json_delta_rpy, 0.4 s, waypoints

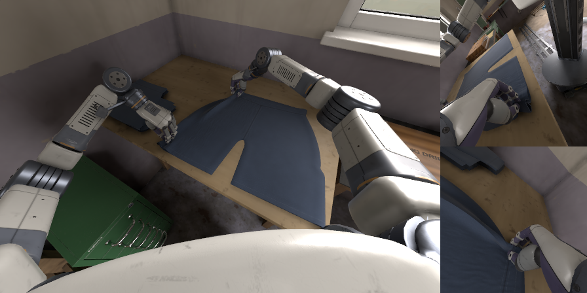R 749 -196 15, 0 0 -100, 78 63 0, 1, tips 18 47 121, 22 63 126, 4 62 125, -12 56 122, -28 57 109. L 516 138 25, -1 -2 -100, 48 88 -2, 0, tips 19 -47 121, 25 -59 125, 4 -57 125, -12 -54 122, -28 -55 110. Base. Head -9 54. Camera 123 -11 469, 58 -9 -81, -15 -99 0

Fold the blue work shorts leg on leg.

{"right": {"position": {"x": -0.5, "y": -1.1, "z": 11.4}, "rotation": {"roll": 0.4, "pitch": -0.9, "yaw": 1.2}, "grip": 0.00, "thumb": {"thumb_x": 1.9, "thumb_y": 24.9, "thumb_z": -14.2}, "index": {"index_x": -2.2, "index_y": -22.9, "index_z": -9.1}, "middle": {"middle_x": 0.5, "middle_y": -11.1, "middle_z": -4.6}, "ring": {"ring_x": 0.0, "ring_y": -1.0, "ring_z": 0.0}, "little": {"little_x": 0.1, "little_y": -0.1, "little_z": 0.0}}, "left": {"position": {"x": -2.4, "y": -6.2, "z": 37.2}, "rotation": {"roll": 0.7, "pitch": -0.4, "yaw": -0.8}, "thumb": {"thumb_x": 1.0, "thumb_y": -26.6, "thumb_z": -15.7}, "index": {"index_x": -5.8, "index_y": 20.0, "index_z": -8.1}, "middle": {"middle_x": 0.7, "middle_y": 9.1, "middle_z": -4.2}, "ring": {"ring_x": 0.0, "ring_y": 1.4, "ring_z": 0.0}, "little": {"little_x": 0.0, "little_y": 1.0, "little_z": 0.0}}, "head": {"pan": 0.2, "tilt": 0.0}}
